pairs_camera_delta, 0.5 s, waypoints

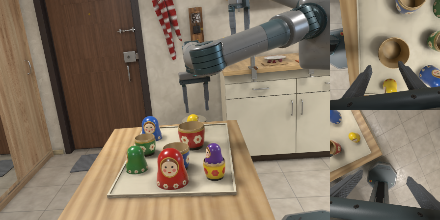R 374 -382 1632, 11 95 29, 64 -29 71, 128. L 141 -7 1451, 11 95 29, -99 12 -3, 76. Base. Camera 1461, -11 -95 -29

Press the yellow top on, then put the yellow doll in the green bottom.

R: position x=+0 y=+0 z=+0 rotation rx=-0.1 ry=+0.0 rz=-0.1 | L: position x=-7 y=-16 z=+156 rotation rx=+0.2 ry=+0.0 rz=+0.2 | base forward=+0 left=+0 turn_left=+0.0
